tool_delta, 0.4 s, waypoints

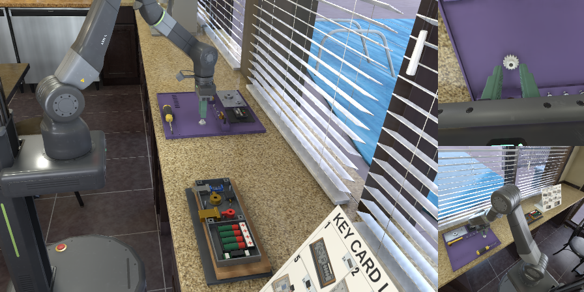R -32 619 1289, -1 100 0, -22 0 98, 25. Base. Camera 1544, 3 51 86, 100 -5 0

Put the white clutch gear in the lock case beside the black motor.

R500500528500500500500 B500500500
